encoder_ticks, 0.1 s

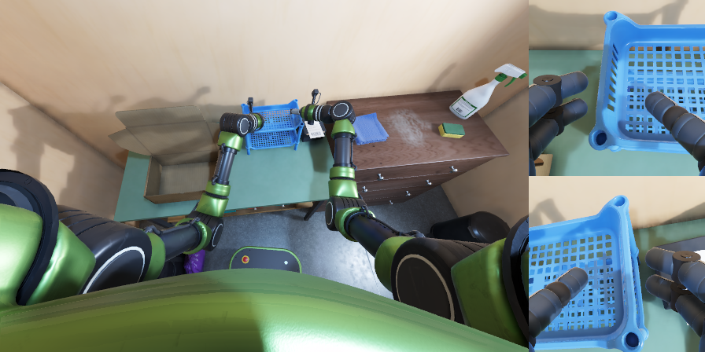R joints 1 23 83 58 -74 62, 748 -114 1003, 71 23 -66, 19 -97 -14, 44, tips 0 -31 146, 12 30 146, -12 30 146. L joints -12 11 104 18 -65 91, 683 115 1008, 71 24 -66, 19 -97 -16, 44, tips 0 31 145, 12 -30 147, -12 -30 147. Torso joints 677. Base. Camera 97 4 1661, 43 3 -90, 7 -100 0
2065,2306,2992,2706,1207,2754,44,0,-31,146,12,30,146,-12,30,146,1910,2177,3226,2257,1304,3087,44,0,31,145,12,-30,147,-12,-30,147,677,0,0,2048

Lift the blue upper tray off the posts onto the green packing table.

2065,2306,2991,2707,1208,2753,44,0,-31,146,12,30,146,-12,30,146,1917,2207,3181,2240,1303,3066,44,0,31,145,12,-30,147,-12,-30,147,677,0,0,2048
